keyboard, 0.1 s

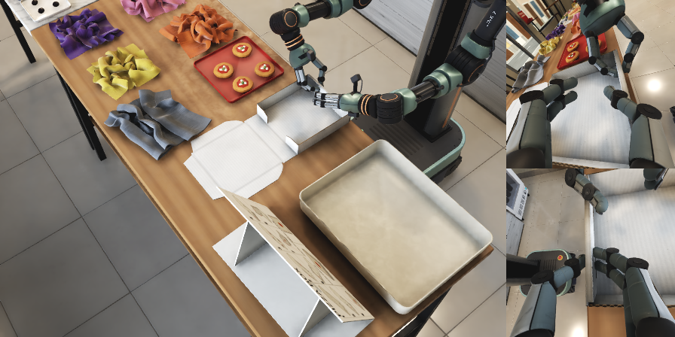R 175 1297 1206, 47 74 -48, -80 11 -59, 4, tips 0 -11 142, 12 9 143, -12 11 145. L 182 1253 1122, -71 41 57, 70 48 53, 38, tips 0 28 145, 12 -27 146, -12 -27 147. Base. Camera 2133, -2 82 56, 100 3 0

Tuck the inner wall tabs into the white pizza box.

R> x4 L> f4
